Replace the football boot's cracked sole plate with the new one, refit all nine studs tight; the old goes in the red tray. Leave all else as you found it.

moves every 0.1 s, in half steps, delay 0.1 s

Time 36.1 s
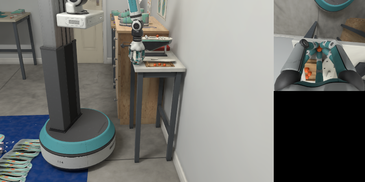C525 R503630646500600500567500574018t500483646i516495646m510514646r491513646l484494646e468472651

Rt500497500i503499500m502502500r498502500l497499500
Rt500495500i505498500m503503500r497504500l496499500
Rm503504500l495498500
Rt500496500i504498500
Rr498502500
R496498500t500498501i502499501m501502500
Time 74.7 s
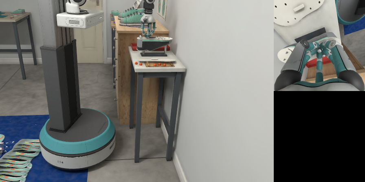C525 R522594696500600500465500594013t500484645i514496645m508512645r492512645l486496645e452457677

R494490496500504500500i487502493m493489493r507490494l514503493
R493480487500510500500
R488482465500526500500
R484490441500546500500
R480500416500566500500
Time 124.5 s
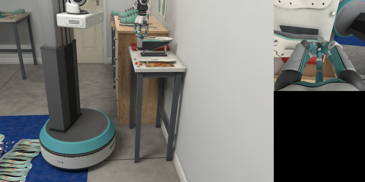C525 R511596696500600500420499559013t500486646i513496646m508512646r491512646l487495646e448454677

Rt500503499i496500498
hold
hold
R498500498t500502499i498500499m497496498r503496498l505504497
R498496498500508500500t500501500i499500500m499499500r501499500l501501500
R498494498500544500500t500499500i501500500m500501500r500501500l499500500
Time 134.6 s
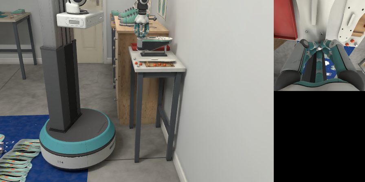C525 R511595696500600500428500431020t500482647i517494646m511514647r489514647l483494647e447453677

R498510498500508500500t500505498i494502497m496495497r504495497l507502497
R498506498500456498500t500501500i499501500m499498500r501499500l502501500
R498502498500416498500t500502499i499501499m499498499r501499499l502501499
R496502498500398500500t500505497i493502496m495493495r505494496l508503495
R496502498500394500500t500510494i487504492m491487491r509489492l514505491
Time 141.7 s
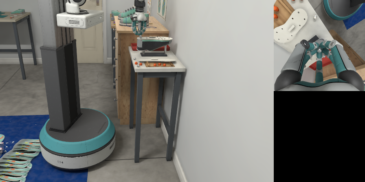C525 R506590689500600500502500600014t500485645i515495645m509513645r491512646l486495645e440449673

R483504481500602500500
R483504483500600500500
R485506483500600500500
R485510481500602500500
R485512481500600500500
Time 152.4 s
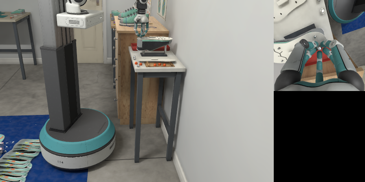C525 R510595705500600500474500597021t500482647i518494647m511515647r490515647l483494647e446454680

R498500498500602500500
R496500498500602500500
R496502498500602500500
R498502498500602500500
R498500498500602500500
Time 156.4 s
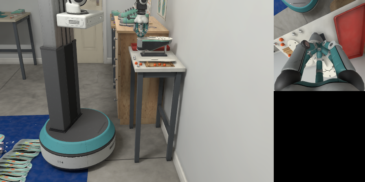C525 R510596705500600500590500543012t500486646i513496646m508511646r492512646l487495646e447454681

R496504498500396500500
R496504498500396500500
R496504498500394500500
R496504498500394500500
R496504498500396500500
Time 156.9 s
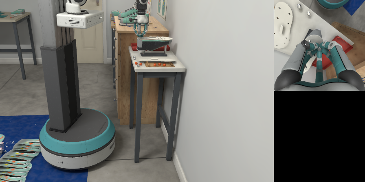C525 R510596705500600500516500599012t500486646i513496646m508511646r492512646l487496646e447454681

R496504498500396500500
R496504496500396500500
R496504496500396498500
R496504498500394498500i494501496m495495497r505494495
R496504498500408500500t500503499i494501497
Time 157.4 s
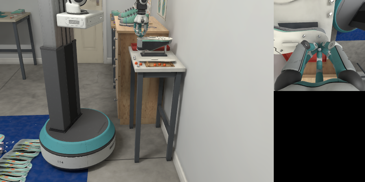C525 R510596705500600500428500569012t500487645i513496646m508512646r492512646l487496646e447454681

R498504498500446500500l506505496
Rm496495497r504495497
hold
R496506496
R496504496t500502499i496501498m497497498r502498499l503502498
R496502498t500501500i499500500m499499500r501499500l501500500
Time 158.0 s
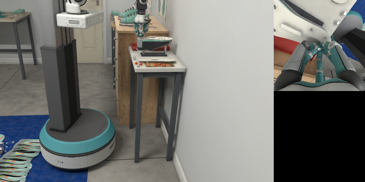C525 R510596705500600501406500533010t500487646i512496645m508511646r493510645l488497646e447454681

R496498498498512500500t500499500i501500500m500501500r500501500l499500500
R496496498498550500500m501501500l499499500
R496496498500586500500t500499500i502500500m501501500r499501500l499499500
R496498498500600500500t500498500i502499500m501502500r499501500l499499500
R498500498500602500500m501501500
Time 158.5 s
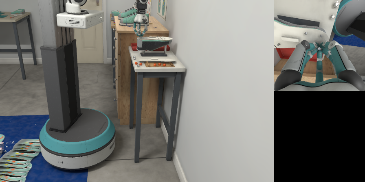C525 R510595705500600500429500571013t500486646i514496646m509512646r492511645l486496646e446454680

R498500498500602500500
R498500498500602500500t500499500r499501500l498500500
R498500498500602500500t500499500i501500501m501501500r499501501l498499500
R498500498500602500500t500498500i502500501r498502501
R496500498500602498500t500499501m501501501
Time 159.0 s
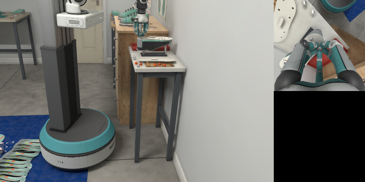C525 R510595704500600500518500598016t500484646i516495646m510514646r491513645l484495646e446454680

R496502498500602498500r499501501
R498502498500602500500
R498500498502602500500
R498500498502602500500
R496500498500602500500
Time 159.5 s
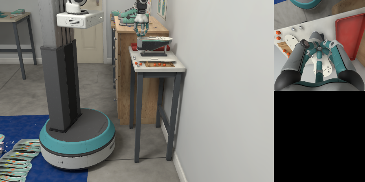C525 R510595704500600500591500541019t500483647i517495646m510515647r490514647l484495646e446454680

R496500498500602500500
R496500500500602500500
R498500498500604500500
R498502498500602500500
R498502498500602500500
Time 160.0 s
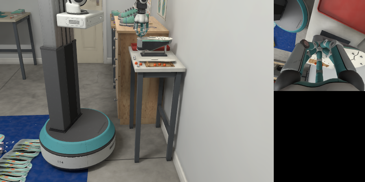C525 R510595704500600500585500447019t500483647i517495646m510515647r490514647l484495646e446454680

R496500498500602500500
R496500498500602498500
R496500498500602498500
R498500498500602500500
R498500498502602500500
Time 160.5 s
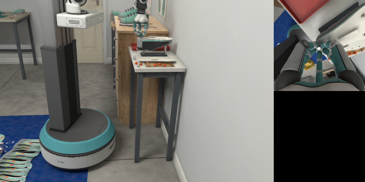C525 R510595704500600500505500400019t500483647i517495646m510515647r490514647l484495646e446454680

R498500498500602500500
R496502498500602500500
R496504500500602500500t500501500m500499500l499500501
R496506498500576500500t500503500i497501500m498497500r502497500l503501501
R498508498500534500500t500504498i495501498m497495497r503496498l504501498
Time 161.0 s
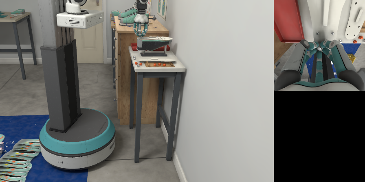C525 R510595705500600500422500438018t500483647i517495646m510514647r490514647l483494647e447454680

R498508498500480498500t500511494i486504492m491488492r509488492l514505492
R498506498500432498500t500501500i500499500m499500500r500499500l501500500
R496504498500404500500t500503499i497501499m497497498r504495497l505502498
R496504498500396500500t500504498i497501499m497496498r505494497l506503497
R496506498500396500500i496501498
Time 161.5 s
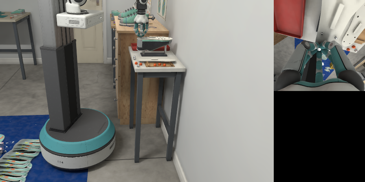C525 R510596705500600500456500410011t500486646i512496645m508510645r491511646l487495646e447454681

R496506498500396500500r505495497
R496506498500396500500
R496506498500394500500
R496506498500394500500
R496506498500396500500
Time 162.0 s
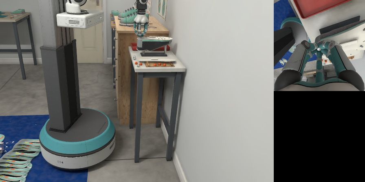C525 R510596705500600500549500413010t500486646i512496645m508510645r492511646l487495645e447454681

R496506498500396500500l505504497
R496506498500396500500
R496506496500396500500
R496506496500394500500m497497498
R496506498500394500500
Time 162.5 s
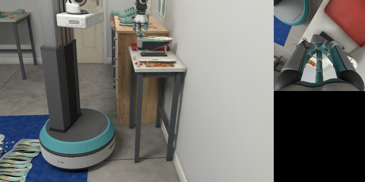C525 R510596705500600500600500491010t500486646i512496645m508510645r492510646l488495645e447454681

R496506498500396500500l504503498
R496506496500396500500i496501498
R496506496500396500500
R496506498500396500500
R498506498498396500500
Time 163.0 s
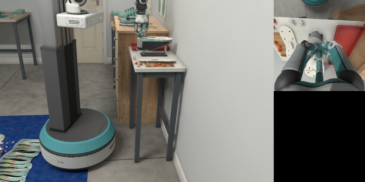C525 R510596705500600501564499577010t500487646i513496645m508510645r493510646l488496645e447454681

R498506496498394500500
R496506496500394500500
R496506496500396500500
R496506498500396500500
R496506498498396500500
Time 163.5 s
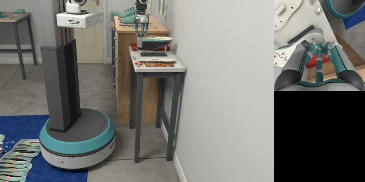C525 R510596705500600501473500596010t500487646i513496645m508510645r493510645l488496645e447454681

R498506496498396500500
R498506496500394500500
R496508496500394500500
R496508498500396500500
R496508498500398500500
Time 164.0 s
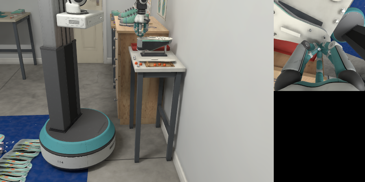C525 R510596705500600500403500523009t500487645i513496645m508511645r493510645l488496645e447454681

R496508496500426500500
R496508496500466498500
hold
R498508496498498500500
hold
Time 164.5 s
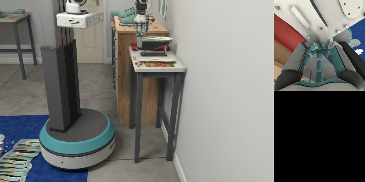C525 R510595705500600501401500490009t500487645i512496645m508511645r493510645l488496645e447454680

hold
R496504498t500504498i495500498m497495498r503495497
R496500498500506500500t500502499i498500499m499498499r502498498l502501499
R496498498500542500500t500499500i501500500m500501500r500501500l499500500
R498496498500580500500
R496496498500598498500t500499500i501500500m500501500r499501500l499499500
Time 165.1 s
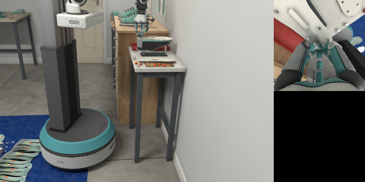C525 R510595705500600500400500504010t500487645i512496645m508511646r493511645l487496645e447454681

R498498498500602498500t500499500i502500500m501501500r499501500l499499500
R498500498500602500500t500498500i501500500r499501500
R498502498500602500500i501499500m501501500r498501500l499499500
R496502498500602500500t500498501i502499501m501502501r498502501l498499501
R496500498500602500500t500498501m501502501l498499501
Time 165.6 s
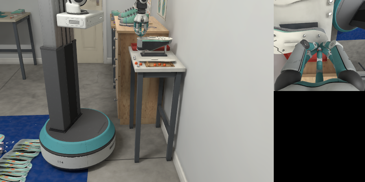C525 R510595704500600500445500583014t500485645i514496645m509512646r492512645l486495645e446454680

R496500498500602500500i502499501l498500501
R498500498500602500500
R498500498502602500500t500499500m501501500l499500500
R498502498502602500500
R496502498500602500500r499501500
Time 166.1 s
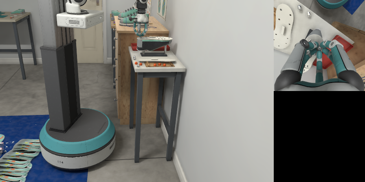C525 R510595704500600500537500593018t500483646i516495646m510514646r490514646l484495646e446454680

R496500498500602500500
R498500498500602500500
R498500498500602500500
R498500498500602500500
R496500498500602500500
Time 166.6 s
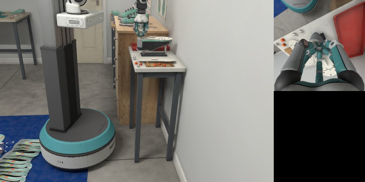C525 R510595704500600500598500522020t500482646i516495646m511515646r489514646l484495646e446454680

R496502498500602500500
R498502500500602500500
R498500500500602500500
R496500498500602498500
R496500498500602498500
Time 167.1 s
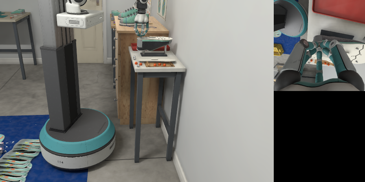C525 R510595705499600500573500432020t500482646i516495646m511515646r489515646l484495646e446454681

R498500498502602500500
R498500498502602500500
R496500498500602500500
R496500498500602500500
R498502498500602500500
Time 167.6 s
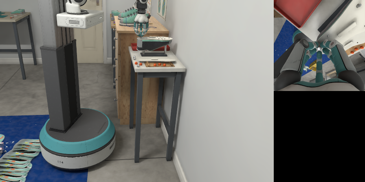C525 R510595705500600500485500401020t500482646i516495646m511515646r489515646l484495646e446454680

R498502498500602500500
R496504498500592500500t500502500i499500500m499499500r501499500l501500500
R496508498500556500500t500501500i501500500r501500500l501500500
R498510498500508500500t500504499i495502498m497495498r503496498l505502498
R498506498500454500500t500501500i499500500m499499500r500499500l501500500
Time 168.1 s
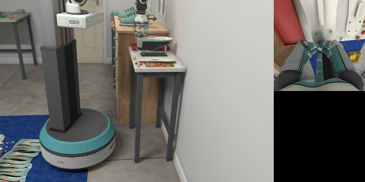C525 R510596704500600500418500443018t500483646i516495646m510514646r490514646l484495646e447454680

R496502498500416500500i501500500
R496502498500400498500t500503498i496501498m497495497r503496498l505502497
R496502498500396498500t500508495i489503494m494490493r507491494l511505493
R498502498500396500500t500511494i485504492m491486491r510488491l515506491
R498502498500398500500t500508496i489503494m494489493r507491493l511505494
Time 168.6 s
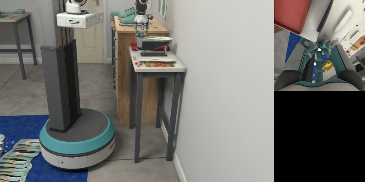C525 R510596705500600500475500403013t500485645i514496645m508512645r491512645l486495645e447454681

R496504498500398500500t500503499i497501498m498496498r503497498l504502498
R496506498500398500500t500503498i496502497m497495497l505502497
R496506498500398500500t500504498i495502497r504495497l506503497
R496506498500398500500t500505497i493502496m496493496r505495496l508503496
R496506498500398500500t500506496i492503495m495492495r505494495l509504495
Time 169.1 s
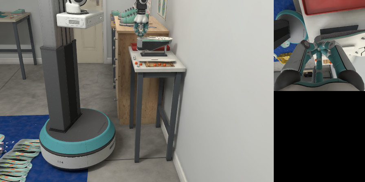C525 R510596705500600500566500425009t500487645i511496644m507510644r492509644l489496644e447454681

R496506498500398500500t500507496i491503494m494491494r506493494l510504494
R496506498500398500500t500508496i490503494m493491493r507492494l511504493
R496506498500398500500m493490493
R496506498500398502500
R496506496500398502500
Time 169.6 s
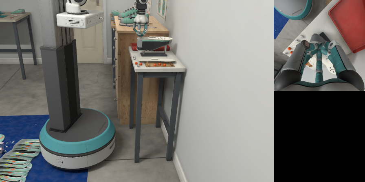C525 R510596705501600500599499512008t500487645i511496644m507510644r492509644l489496644e447454681

R496506496500398500500
R496506496500396500500
R496506498500396500500
R496506498500398500500
R496506498498398500500
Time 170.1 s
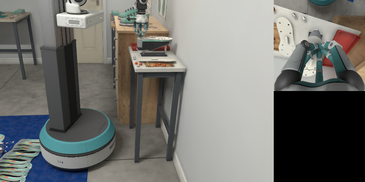C525 R510596705500600501546500589008t500487645i511496644m507510644r493510644l489496644e447454681

R496506498498398500500
R496506496500398500500
R496506496500398500500
R496506496500398500500
R496506498500398500500
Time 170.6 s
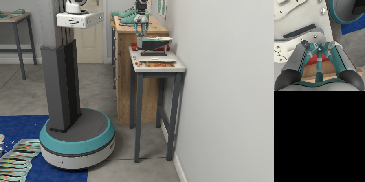C525 R510596705500600500444500583008t500488645i511496644m507510644r492510644l489496644e447454681

R496506498500398500500
R496504496500420500500t500506496i491503494m494491494r506492494l509504494
R498500496500462500500t500501499i498501498m498497498r502498498l503501498
R498500498500512500500t500494501i505498501m503504501r497504501l495499501
R498500498500560498500t500492502i508497503m505506502r496506502l492497502
